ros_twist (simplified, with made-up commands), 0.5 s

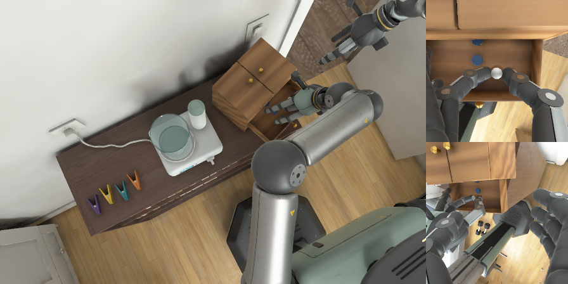R 550 -252 1320, 11 49 -87, 29 -85 -44, 85, tips 0 -52 145, 23 50 147, 0 50 147, -23 50 147. L 505 -123 1198, 38 15 -91, 26 -97 -5, 10, tips 0 14 145, 23 -82 144, 0 -14 146, -23 -77 145. Camera 336 233 2208, 16 -8 -98, -46 -89 0

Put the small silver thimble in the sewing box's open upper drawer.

right_twist: {linear: {x: 0.000, y: 0.000, z: 0.000}, angular: {x: 0.00, y: 0.00, z: 0.00}}
right_gripper: {position: 0.085}
right_thumb: {thumb_x: 0.000, thumb_y: 0.000, thumb_z: 0.000}
right_index: {index_x: 0.000, index_y: 0.000, index_z: 0.000}
right_middle: {middle_x: 0.000, middle_y: 0.000, middle_z: 0.000}
right_ring: {ring_x: 0.000, ring_y: 0.000, ring_z: 0.000}
left_twist: {linear: {x: 0.004, y: 0.004, z: -0.092}, angular: {x: 0.00, y: 0.00, z: 0.00}}
left_gripper: {position: 0.000}
left_thumb: {thumb_x: 0.000, thumb_y: 0.000, thumb_z: 0.000}
left_index: {index_x: 0.000, index_y: 0.000, index_z: 0.000}
left_middle: {middle_x: 0.000, middle_y: 0.000, middle_z: 0.000}
left_ring: {ring_x: 0.000, ring_y: 0.000, ring_z: 0.000}
